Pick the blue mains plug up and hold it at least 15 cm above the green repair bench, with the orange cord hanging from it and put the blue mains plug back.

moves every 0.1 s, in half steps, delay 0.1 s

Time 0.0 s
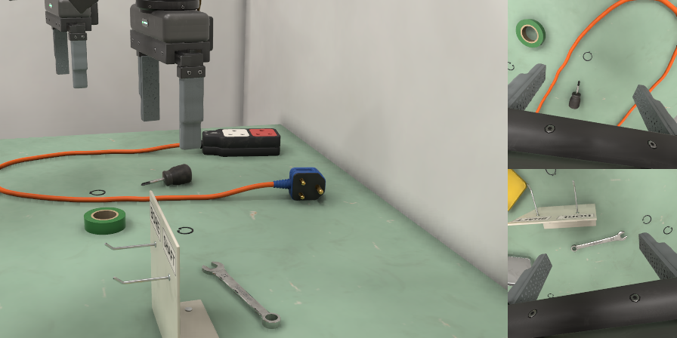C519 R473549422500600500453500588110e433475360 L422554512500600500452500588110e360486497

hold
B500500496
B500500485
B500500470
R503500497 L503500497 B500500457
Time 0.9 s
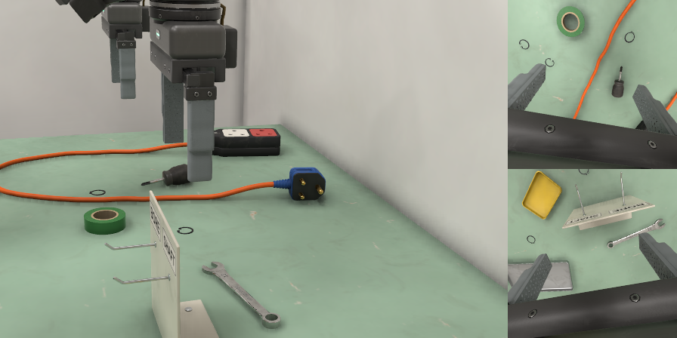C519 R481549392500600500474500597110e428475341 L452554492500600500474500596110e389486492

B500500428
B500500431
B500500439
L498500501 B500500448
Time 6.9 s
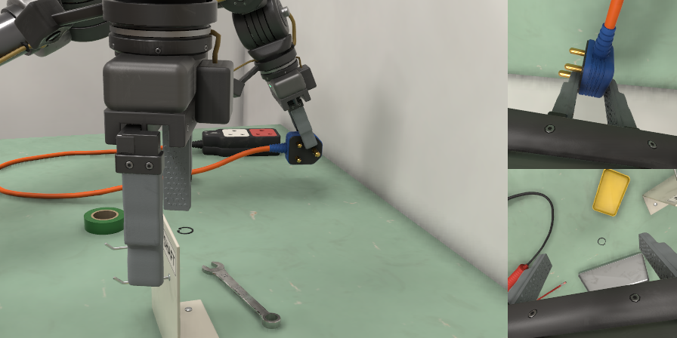C519 R482549353500600500503500600110e415475320 L518573517540591506485500599031e431518500

L464396496500500500500
L462406495
L464420494
L472438496e483456480
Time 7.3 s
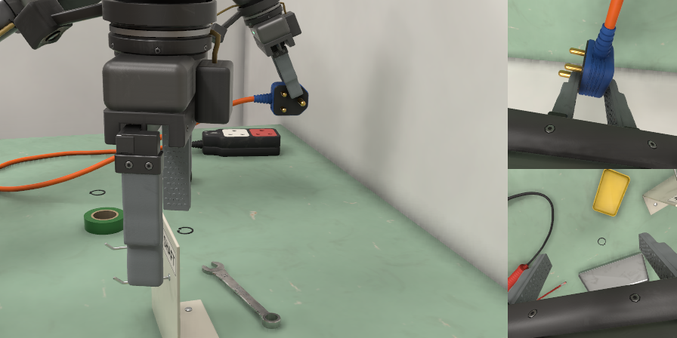C519 R481549353500600500503500600110e415475320 L510553517541591506485500599031e426508497

L480458496
L488478497
hold
hold
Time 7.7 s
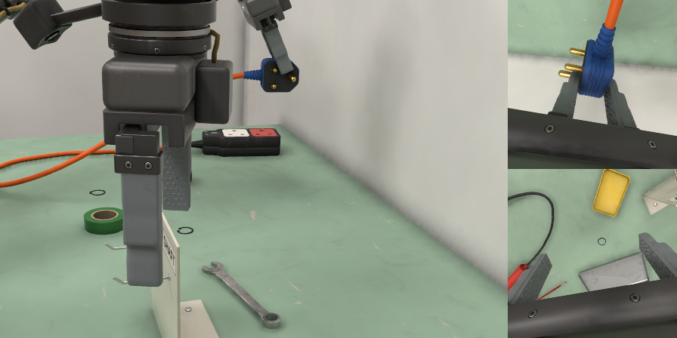C519 R481549353500600500503500600110e415475320 L508547516541591506485500599031e424504496

L500500500
hold
hold
hold
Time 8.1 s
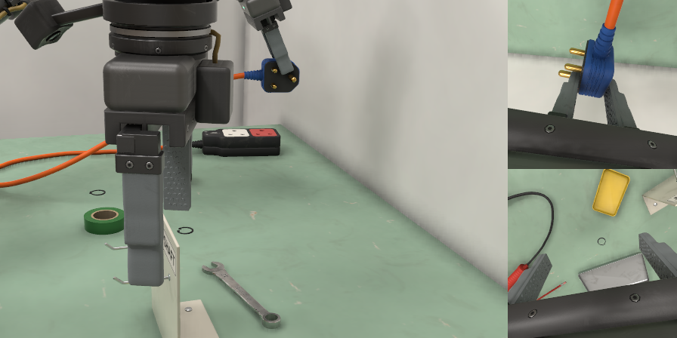C519 R482549353500600500503500600110e415475320 L508548516541591506485500599031e424504495

hold
hold
hold
hold
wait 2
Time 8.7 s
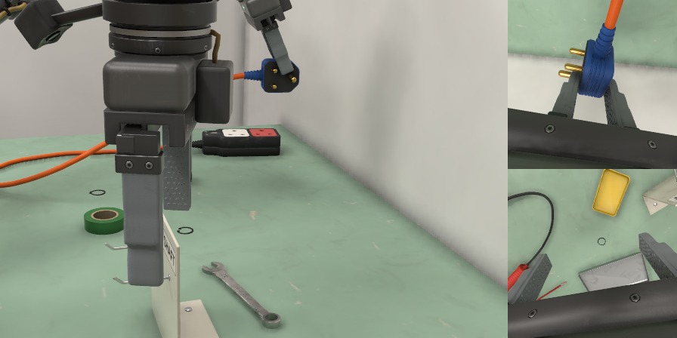C519 R482549353500600500503500600110e415475320 L508548516541591506485500599031e424504495

hold
hold
hold
hold
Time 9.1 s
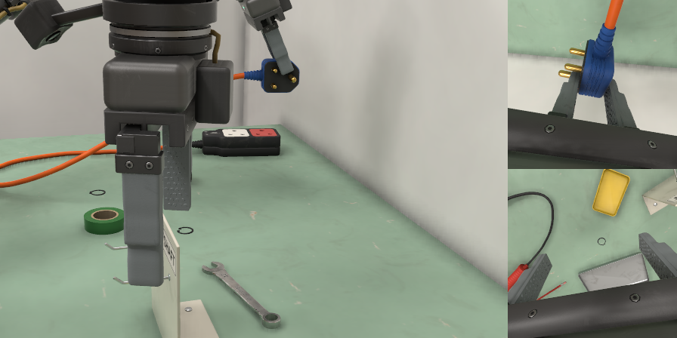C519 R482549353500600500503500600110e415475320 L508548516541591506485500599031e424504495

hold
hold
hold
L506516500
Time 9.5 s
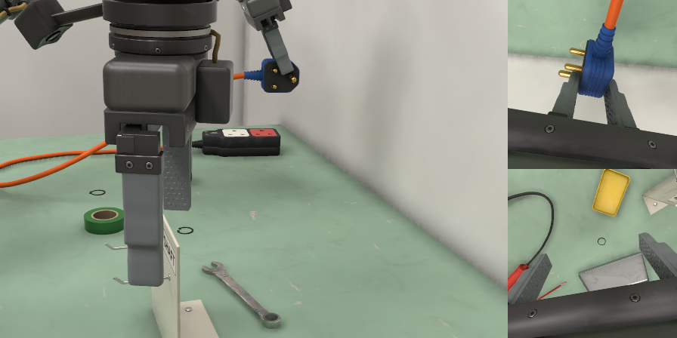C519 R482549353500600500503500600110e415475320 L508548516541591506485500599031e424504495

L516536503499502502500
L526560503
L532576503
L534590504
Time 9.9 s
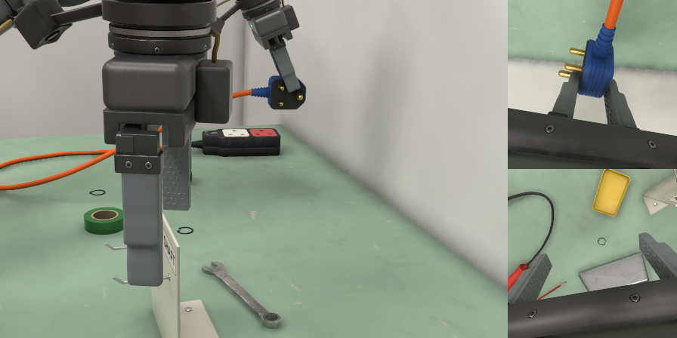C519 R482549353500600500503500600110e415475320 L513559517540592506486500599031e428510497

L532594505
L528596504
L524594503e512546516
L518588501500500500500e511544514
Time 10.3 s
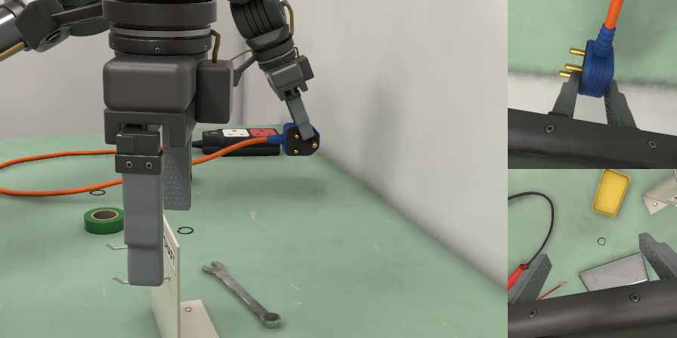C519 R482549353500600500503500600110e415475320 L519580518540592506485500599031e432521501

L513574500e509546513
L506556500
L502540501
L500524500
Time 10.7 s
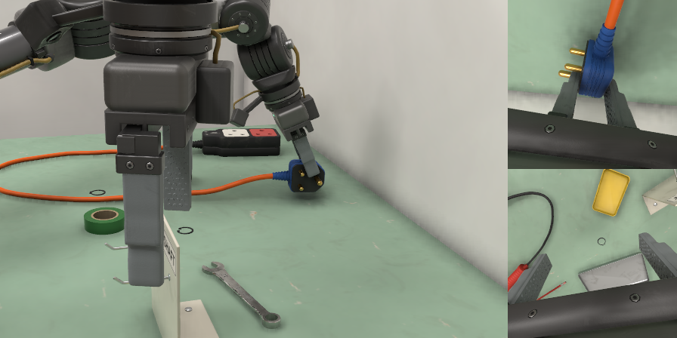C519 R482549353500600500503500600110e415475320 L521593518540592506485500599031e433529503

L498512499
L498506499
hold
hold
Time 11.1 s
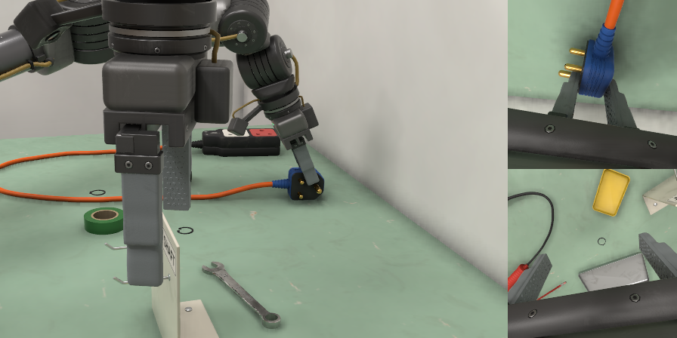C519 R481549353500600500503500600110e415475320 L521595518540591506485500599031e433530504

hold
L500500500
hold
hold
hold
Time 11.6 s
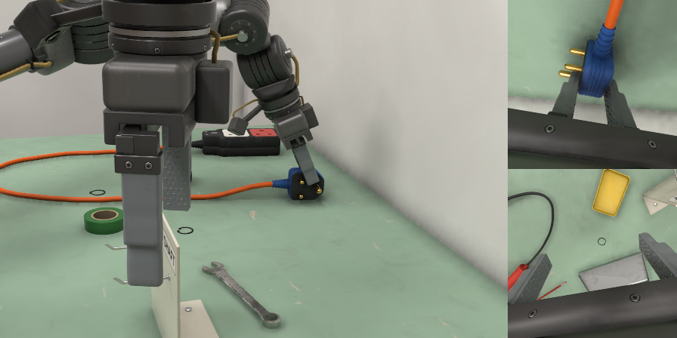C519 R481549353500600500503500600110e415475320 L521595518540592506485500599031e433530504

hold
hold
hold
hold
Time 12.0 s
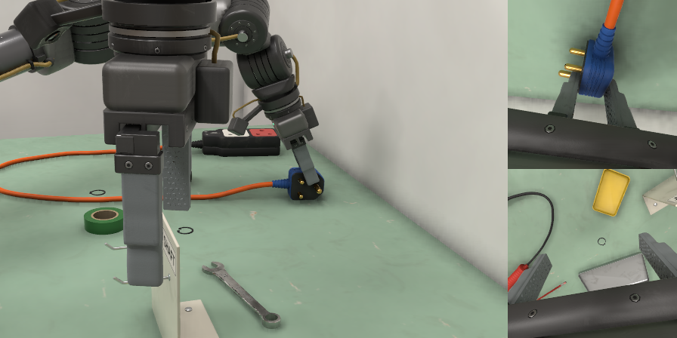C519 R481549353500600500503500600110e415475320 L521595518540592506485500599031e433530504

L500500500500500500522
hold
hold
hold
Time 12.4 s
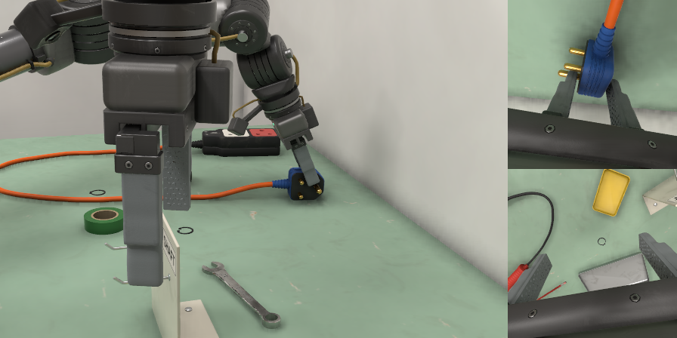C519 R482549353500600500503500600110e415475320 L521595518540592506485500599052e433530504

L498494499500500500514
L492482498
L483462495500500500536
L471434493
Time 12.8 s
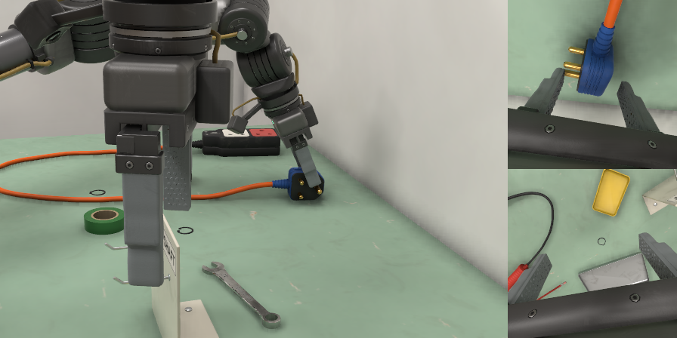C519 R482549353500600500503500600110e415475320 L520592518540592506485500599074e431528504

L460410493500500500529
L458406494
L464418496
L474440497
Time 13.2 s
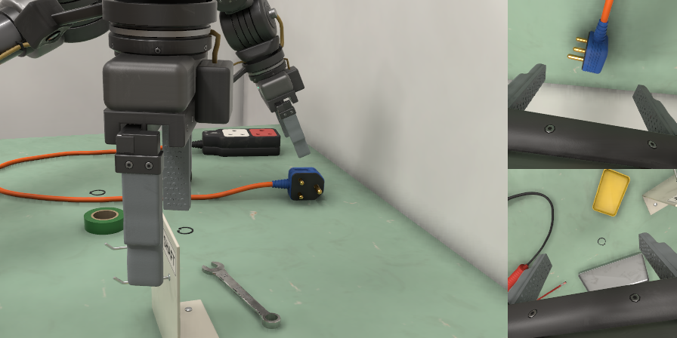C519 R481549353500600500503500600110e415475320 L513575517540591506485500599110e425519506

L482460497
L492480498
hold
hold
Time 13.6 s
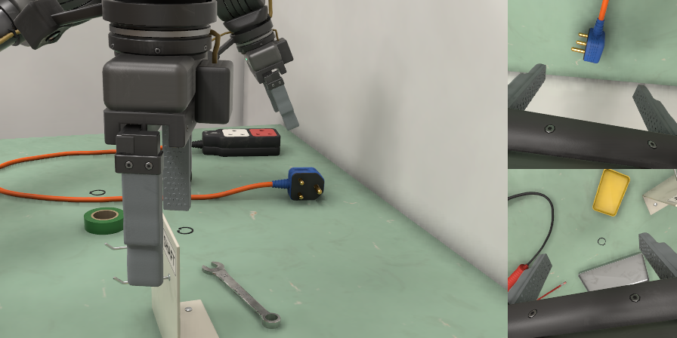C519 R481549353500600500503500600110e415475320 L509567516540591506485500599110e423517506

hold
hold
L498500499
hold
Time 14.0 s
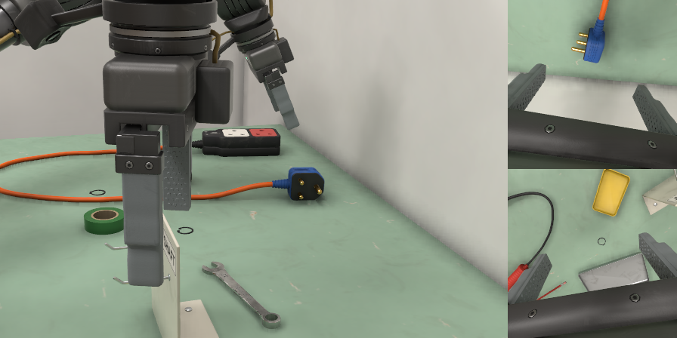C519 R482549353500600500503500600110e415475320 L509568516540592506485500599110e423517506

hold
hold
hold
hold
hold
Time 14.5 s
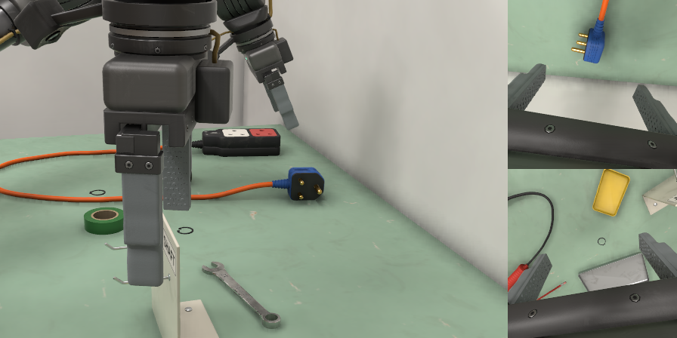C519 R482549353500600500503500600110e415475320 L509568516540592506485500599110e423517506

hold
hold
hold
hold
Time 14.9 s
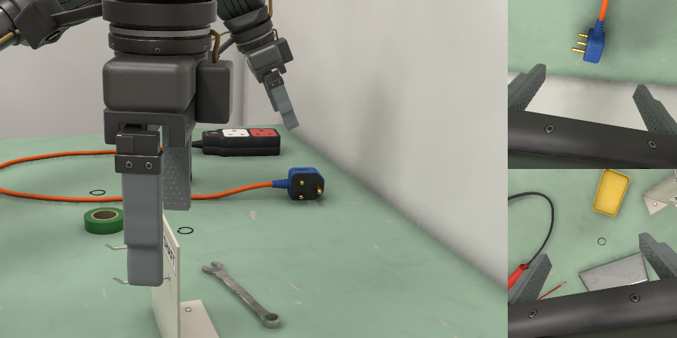C519 R482549353500600500503500600110e415475320 L509568516540592506485500599110e423517506

done
